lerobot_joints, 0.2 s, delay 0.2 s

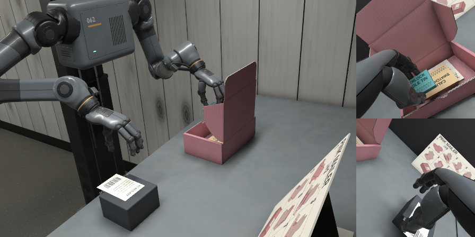R joints -16 68 -8 133 39 -45 29, 483 -290 158, 15 5 -99, 94 30 16, 78, tips 17 -1 124, 28 94 125, 6 94 125, -17 94 121. L joints -1 18 -30 125 -8 -76 38, 506 126 135, 13 -8 -99, -99 -2 -13, 40, tips 17 -20 123, 26 -76 125, 6 -77 124, -15 -76 121. Torso joints 693. Base. Camera 1158 -808 627, -60 68 -43, 77 63 -8
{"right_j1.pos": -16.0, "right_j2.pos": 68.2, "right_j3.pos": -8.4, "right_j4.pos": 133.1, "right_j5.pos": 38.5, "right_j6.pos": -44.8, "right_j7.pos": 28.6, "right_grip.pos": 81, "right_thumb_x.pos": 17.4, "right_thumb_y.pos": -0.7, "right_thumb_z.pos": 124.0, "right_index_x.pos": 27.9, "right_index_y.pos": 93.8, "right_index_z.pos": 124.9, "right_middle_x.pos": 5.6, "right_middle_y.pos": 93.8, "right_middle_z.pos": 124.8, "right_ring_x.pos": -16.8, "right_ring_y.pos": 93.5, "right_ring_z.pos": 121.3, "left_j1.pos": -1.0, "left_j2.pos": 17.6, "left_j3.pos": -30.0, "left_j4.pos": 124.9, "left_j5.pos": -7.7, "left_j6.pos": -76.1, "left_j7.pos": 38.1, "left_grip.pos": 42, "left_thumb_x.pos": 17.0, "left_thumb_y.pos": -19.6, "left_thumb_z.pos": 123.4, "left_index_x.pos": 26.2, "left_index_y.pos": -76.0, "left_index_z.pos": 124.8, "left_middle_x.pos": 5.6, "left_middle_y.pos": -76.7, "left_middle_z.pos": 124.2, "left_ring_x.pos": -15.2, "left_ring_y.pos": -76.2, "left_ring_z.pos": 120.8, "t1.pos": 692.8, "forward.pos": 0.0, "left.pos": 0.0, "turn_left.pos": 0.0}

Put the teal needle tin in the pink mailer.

{"right_j1.pos": -16.1, "right_j2.pos": 68.2, "right_j3.pos": -8.3, "right_j4.pos": 133.1, "right_j5.pos": 38.5, "right_j6.pos": -44.8, "right_j7.pos": 28.6, "right_grip.pos": 82, "right_thumb_x.pos": 17.3, "right_thumb_y.pos": -0.7, "right_thumb_z.pos": 123.9, "right_index_x.pos": 28.2, "right_index_y.pos": 94.0, "right_index_z.pos": 124.9, "right_middle_x.pos": 5.6, "right_middle_y.pos": 94.0, "right_middle_z.pos": 124.8, "right_ring_x.pos": -16.9, "right_ring_y.pos": 93.7, "right_ring_z.pos": 121.3, "left_j1.pos": 4.7, "left_j2.pos": 15.6, "left_j3.pos": -28.1, "left_j4.pos": 113.2, "left_j5.pos": -6.1, "left_j6.pos": -71.2, "left_j7.pos": 39.1, "left_grip.pos": 27, "left_thumb_x.pos": 18.0, "left_thumb_y.pos": -34.3, "left_thumb_z.pos": 120.4, "left_index_x.pos": 25.3, "left_index_y.pos": -66.7, "left_index_z.pos": 123.5, "left_middle_x.pos": 5.6, "left_middle_y.pos": -73.2, "left_middle_z.pos": 123.5, "left_ring_x.pos": -15.3, "left_ring_y.pos": -73.9, "left_ring_z.pos": 120.1, "t1.pos": 692.8, "forward.pos": 0.0, "left.pos": 0.0, "turn_left.pos": 0.0}
